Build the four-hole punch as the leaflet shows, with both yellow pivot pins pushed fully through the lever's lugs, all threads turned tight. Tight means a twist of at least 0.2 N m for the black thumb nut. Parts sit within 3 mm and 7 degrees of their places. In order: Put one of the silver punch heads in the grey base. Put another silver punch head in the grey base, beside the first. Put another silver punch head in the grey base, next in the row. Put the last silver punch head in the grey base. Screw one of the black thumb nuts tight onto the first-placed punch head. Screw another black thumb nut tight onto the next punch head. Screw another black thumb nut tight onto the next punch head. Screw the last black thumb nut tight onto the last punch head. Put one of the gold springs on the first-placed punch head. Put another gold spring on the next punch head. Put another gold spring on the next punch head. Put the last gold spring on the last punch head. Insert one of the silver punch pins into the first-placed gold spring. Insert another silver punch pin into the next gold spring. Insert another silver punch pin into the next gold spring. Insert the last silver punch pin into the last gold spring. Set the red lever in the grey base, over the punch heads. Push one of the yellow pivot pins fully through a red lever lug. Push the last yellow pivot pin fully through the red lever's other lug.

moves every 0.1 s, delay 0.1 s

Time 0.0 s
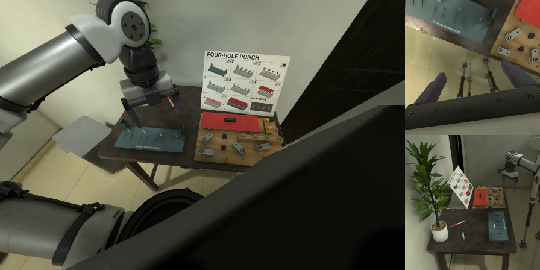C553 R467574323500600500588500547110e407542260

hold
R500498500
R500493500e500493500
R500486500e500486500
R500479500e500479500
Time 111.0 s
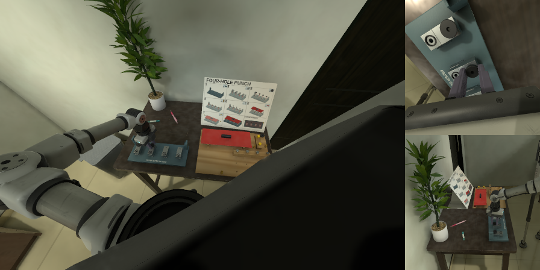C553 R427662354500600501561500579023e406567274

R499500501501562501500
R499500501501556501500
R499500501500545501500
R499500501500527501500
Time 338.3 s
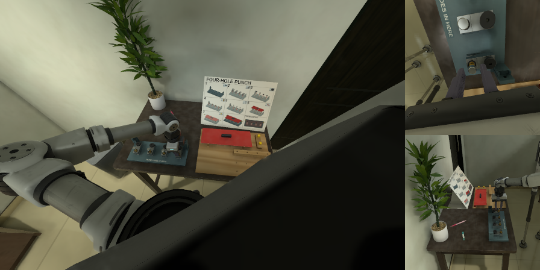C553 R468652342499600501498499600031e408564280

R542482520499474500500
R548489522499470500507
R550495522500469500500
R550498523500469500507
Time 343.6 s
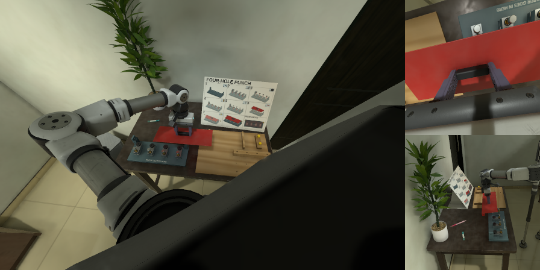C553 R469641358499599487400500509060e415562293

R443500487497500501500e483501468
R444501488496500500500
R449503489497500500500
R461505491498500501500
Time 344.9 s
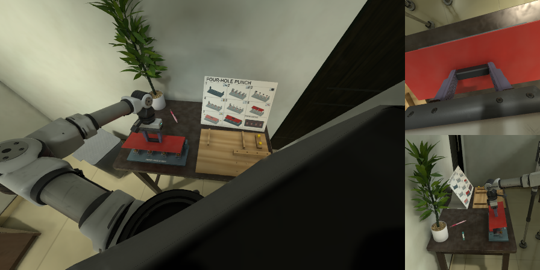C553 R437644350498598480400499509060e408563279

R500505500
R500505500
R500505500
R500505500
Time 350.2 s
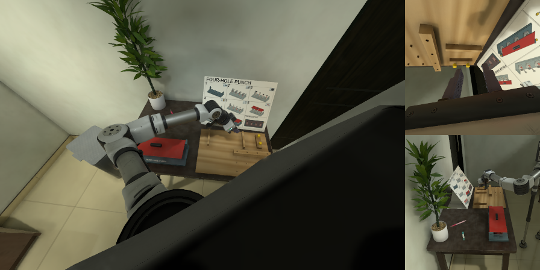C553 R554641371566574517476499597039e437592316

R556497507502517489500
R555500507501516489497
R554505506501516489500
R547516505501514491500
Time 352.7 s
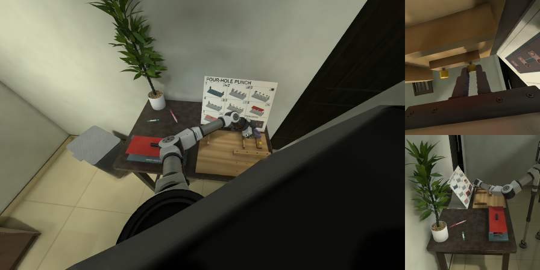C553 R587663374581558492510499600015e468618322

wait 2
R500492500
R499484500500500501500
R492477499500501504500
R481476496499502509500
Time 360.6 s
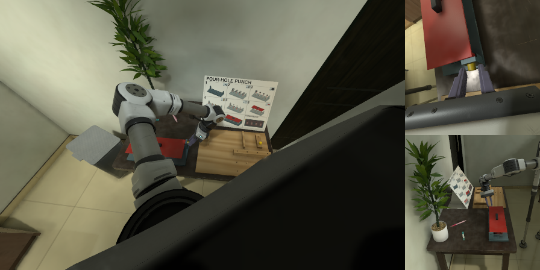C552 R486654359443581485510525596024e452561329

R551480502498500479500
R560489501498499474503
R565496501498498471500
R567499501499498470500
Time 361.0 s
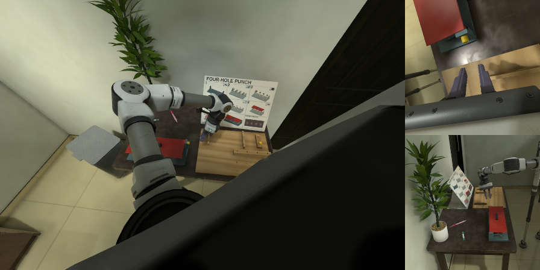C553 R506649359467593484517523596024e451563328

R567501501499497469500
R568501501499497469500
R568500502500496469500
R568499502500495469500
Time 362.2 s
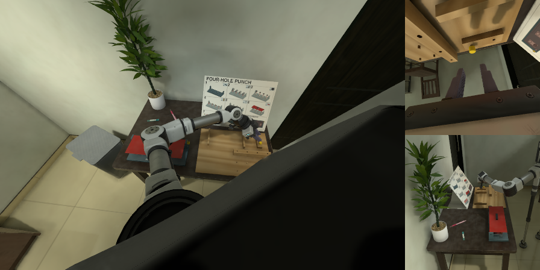C552 R585653363579560491511500599031e458612325

R506513500
R502507499
R500502500500500499500
R500501500
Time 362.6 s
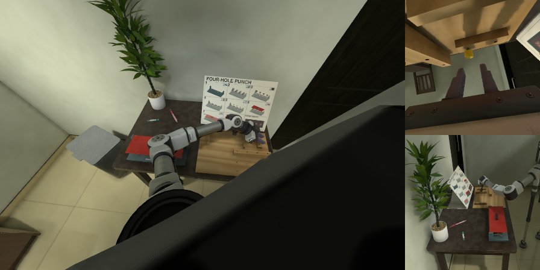C552 R587656363581558492510500600031e460615324

hold
hold
R500506500
R500512500
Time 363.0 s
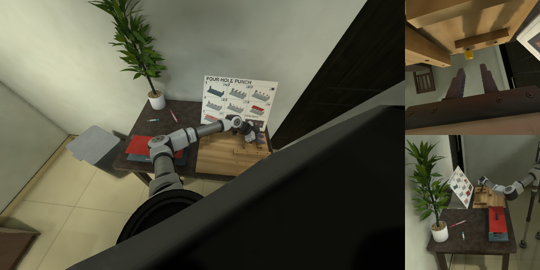C552 R586658363581558492510500599031e460616323

R500516500
R500515500
R500510500
R500505500
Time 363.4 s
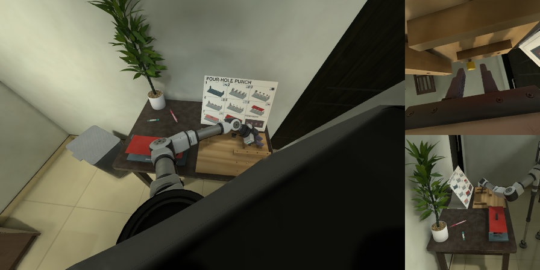C552 R586663363581558492510500599031e461619322

hold
R500500500500500500477
hold
hold
hold
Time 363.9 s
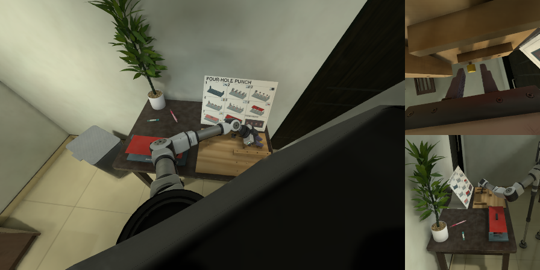C552 R586663363581558492510500599028e461619322

hold
hold
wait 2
R500493500
R499484500
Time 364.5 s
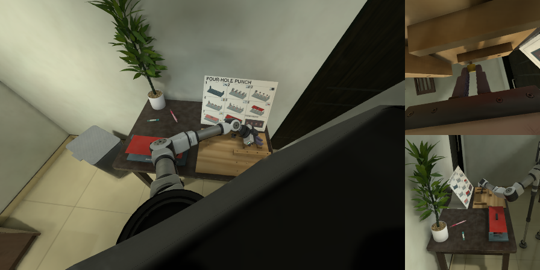C552 R587662363581558492510500599015e461618322

R499476500
R499473500
R493471500499498501500
R483472500499496503500
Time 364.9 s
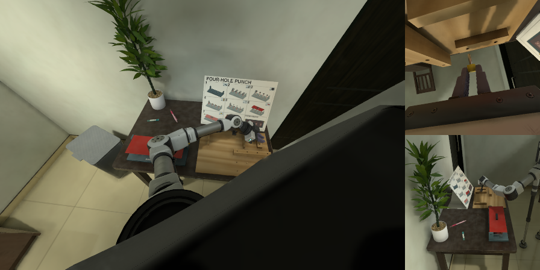C552 R586653363581558492510500600015e458613324

R465478501497492506500
R450485502495488509500
R441493503492486510500
R438497502491485510500
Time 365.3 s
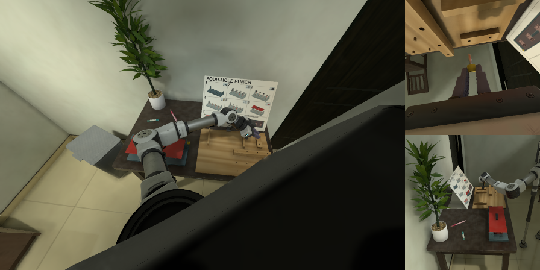C552 R570645363576565500496505600015e443601321

R438501502490485509500
R438501502490485508500e463483473
R438502501488484507500e468488472
R438502501487484507500
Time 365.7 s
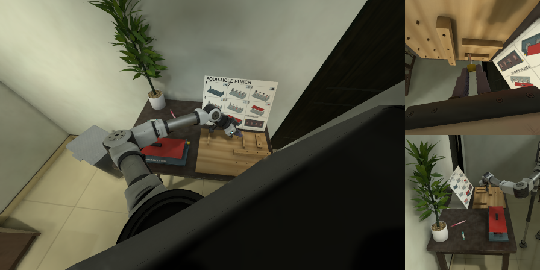C552 R545645364568573506474517595015e428594310

R438502501487483506500
R439501501487483504500
R439501501486483503500
R440501501485483501500
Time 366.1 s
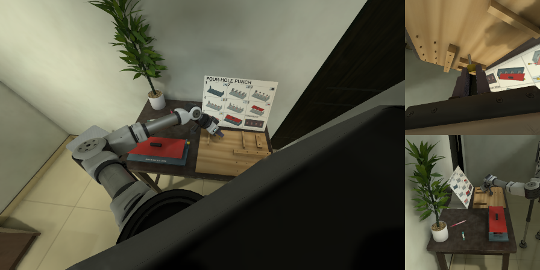C552 R520645364561579507450531581015e417589297

R440500501485482500500
R440500501486482499500
R440500501486482498500
R441500501486481497500
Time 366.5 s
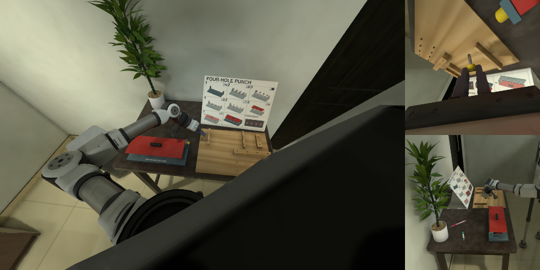C552 R495645364560580506433545558015e410588284

R441499501486480495500
R441499502487480494500
R441500502487480493500
R441500502488480492500
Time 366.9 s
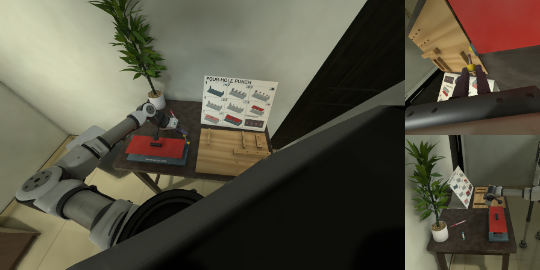C552 R471645365564577509424559528015e406588273

R441499502489479490500
R441498503490479490500
R441498504490478489500
R441499504491478488500
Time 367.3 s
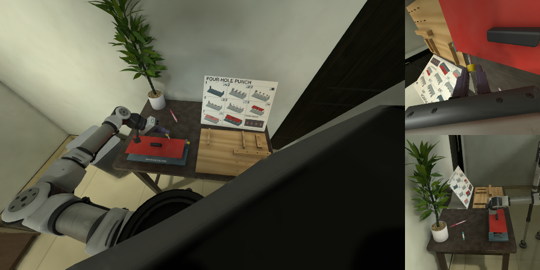C552 R444644366571568519432573492015e405591265

R441499504492477487500
R441499504493477487500
R440499505495477487500
R439500505496476486500
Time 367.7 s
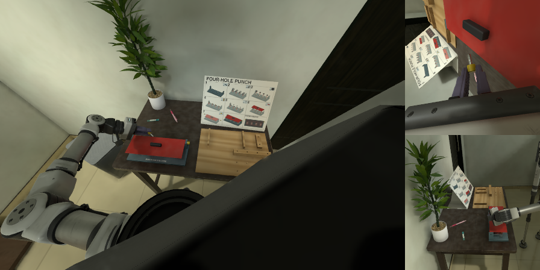C552 R423644367574558533451581468015e405595262

R440504505497476486500
R442510505498476486500
R448521505499479488500
R456529505500482490500
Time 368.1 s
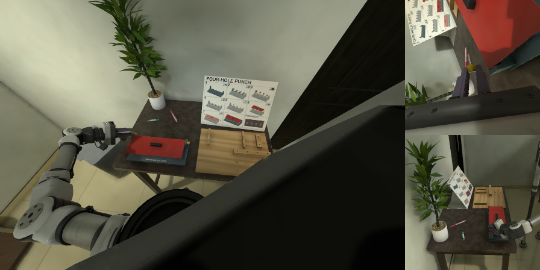C552 R396647369568544558484587452015e407602263

R473530504500488494500
R488524502500494497500
R498513502
R500505501
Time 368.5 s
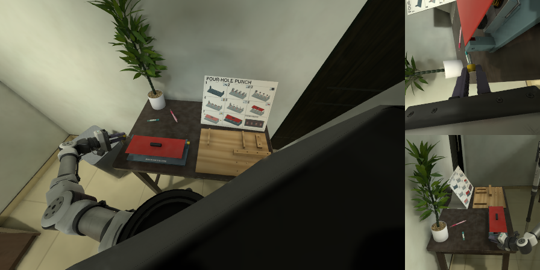C552 R388657370564540565495587451015e410607268

hold
hold
hold
R501501499
R503502498499499500500
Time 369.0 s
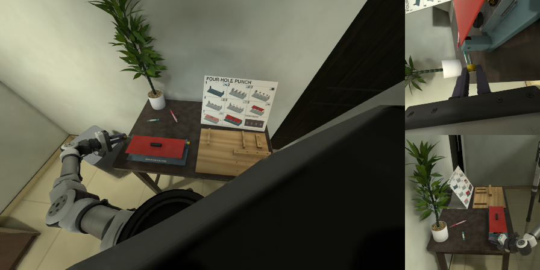C552 R388657370564540565495587451015e410607268

R504503498
R504501499
R504500500
R503500499
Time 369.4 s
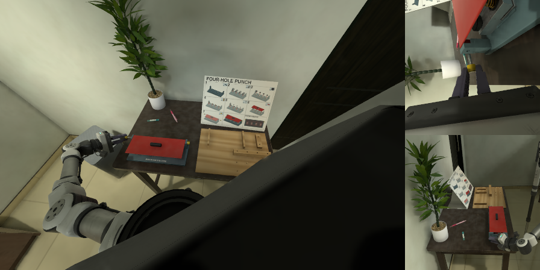C553 R391659368564541565495587451015e410609265

R503500499
R503500499
R505500500
R505500500
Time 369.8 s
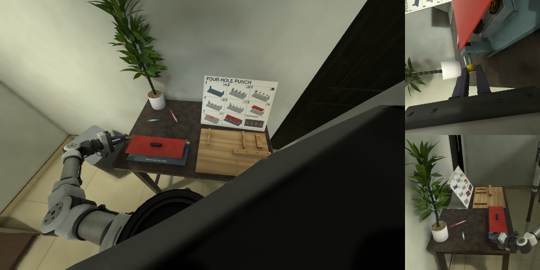C552 R392658369564541566495587451015e410608264

R506500500
R506500499
R506500499
R506500499
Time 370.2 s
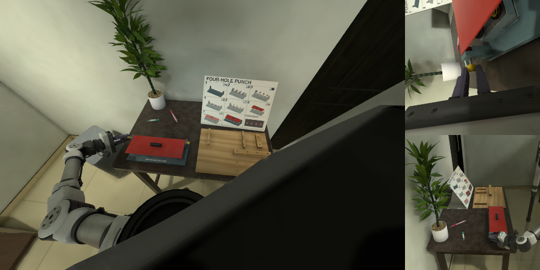C552 R394658369564541566495587450015e409609261

R506500500
R505500500
R504500499
R504500499
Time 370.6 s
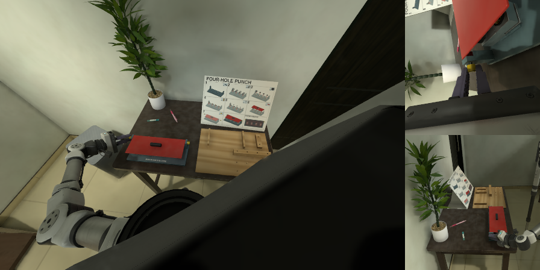C552 R396658369564541566495587451015e409609259

R503500500
R502500500
R502500500
hold
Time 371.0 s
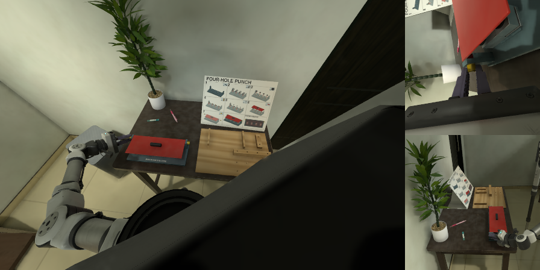C552 R397658369563541566495587451015e409609258

hold
R500500500500500500500
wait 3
R500500500500500500510
R500500500500500500509
hold
hold
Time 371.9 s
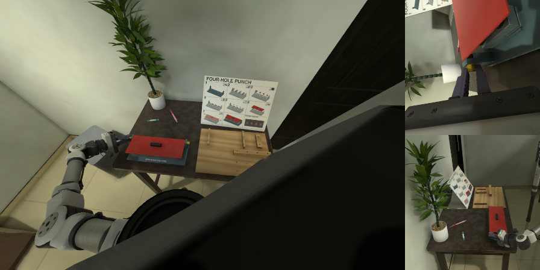C552 R397658369563541566495587451025e409609258

hold
R497497496
R494493491
R492482482
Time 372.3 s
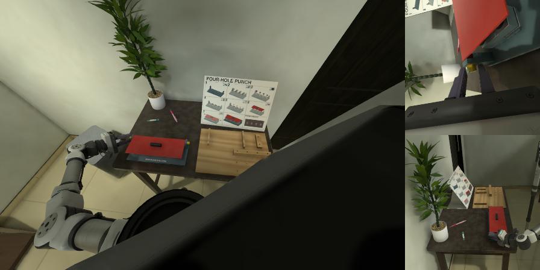C552 R395656366563541566495587450024e409609257

R494469475
R498459472
R504456473
R506464479500501500500
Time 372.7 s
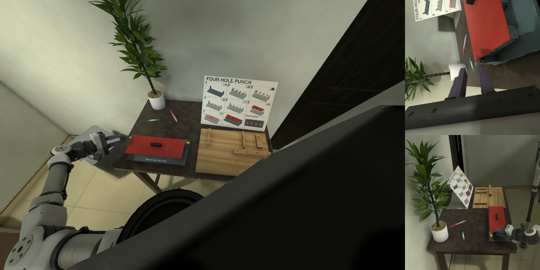C552 R395640355563541566495587450024e407602243

R505475486
R502487493
R501495498
hold
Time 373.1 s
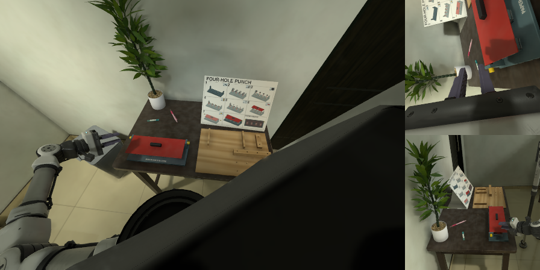C552 R396635353563541566495587450024e406599238

hold
hold
hold
hold
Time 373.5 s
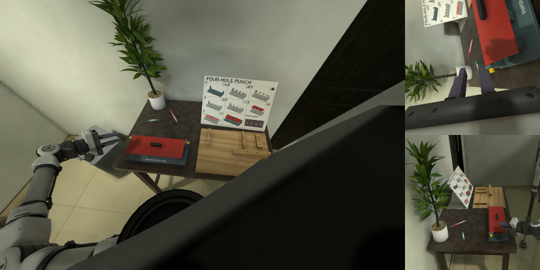C552 R396635353563541566495587451024e406599238

hold
hold
hold
hold
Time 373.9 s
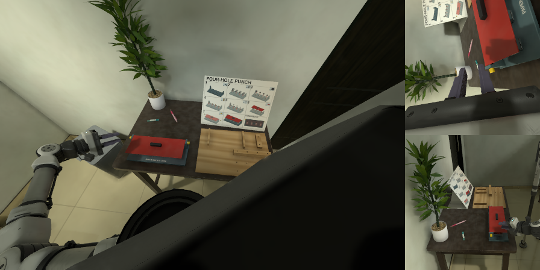C552 R396635353563541566495587451024e406599238

done
